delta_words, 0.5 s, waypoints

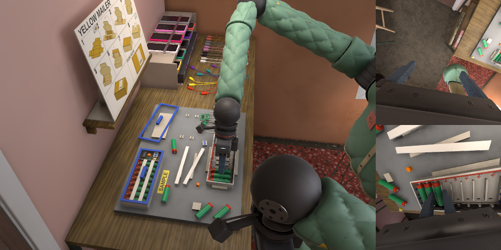R 102 819 693, -5 96 -29, 17 29 94, 21. L 121 540 246, 0 100 0, 4 0 100, 110. Camera 865, -1 67 74, 100 2 0

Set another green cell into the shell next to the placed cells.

R left 13 up 40 away 47 tipaway 4 ccw 16 L right 0 tipaway 0
